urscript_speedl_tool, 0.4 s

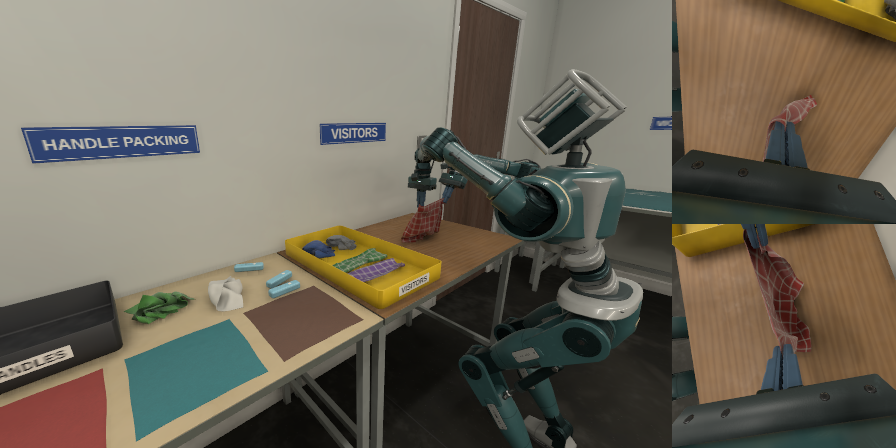R 493 327 1365, -41 89 -22, -59 -7 81, 2. L 356 323 1263, 0 100 0, -65 0 76, 2. Base. Camera 1287, -1 30 95, 100 2 0

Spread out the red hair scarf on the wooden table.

speedl(in_tool([-0.036, -0.095, 0.068, 0.01, -0.05, 0.00]), a=5) # right
rq_move(254) # right
speedl(in_tool([0.007, -0.091, 0.084, 0.00, 0.00, 0.16]), a=5) # left
rq_move(255) # left
set_base([0.000, 0.000, 0.000])
